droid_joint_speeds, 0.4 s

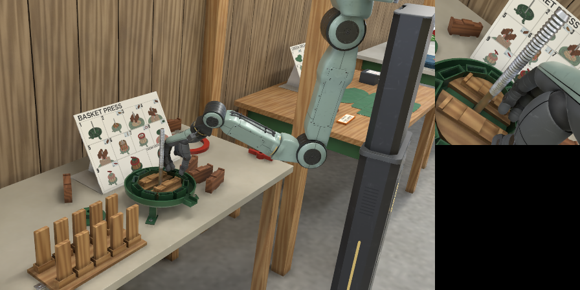R joints -27 0 114 -20 -82 34, 528 174 136, 1 4 -100, 99 -15 0, 31, tips 19 32 149, 31 81 150, 8 81 150, -14 48 80. Torso joints 733. Base. Camera -247 1508 930, 39 -83 -41, -89 -45 8

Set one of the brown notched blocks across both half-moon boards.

[0.53, -0.06, 0.04, 0.38, 0.17, -0.63, 0.64, 0.001, -0.010, 0.000, 0.000, 0.009, 0.000, 0.000, 0.012, 0.000, 0.000, 0.000, 0.000, 0.000, 0.000, 0.000, 0.000]
